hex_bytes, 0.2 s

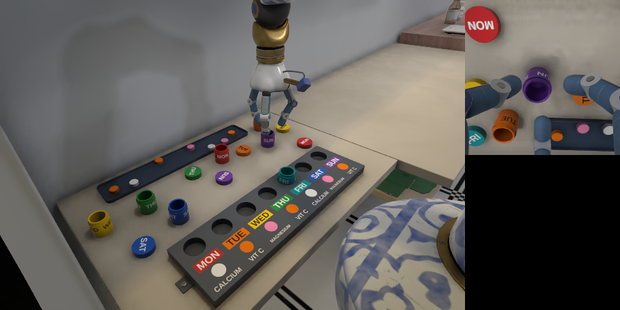R 73 325 619, 1 100 -1, -97 0 -23, 46, tips 0 -31 146, 27 15 146, -27 15 147. Base. Camera 395, -3 56 83, 100 5 0

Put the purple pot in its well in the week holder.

7AE7F8810800800800AE9800800800800800800800800800800800800
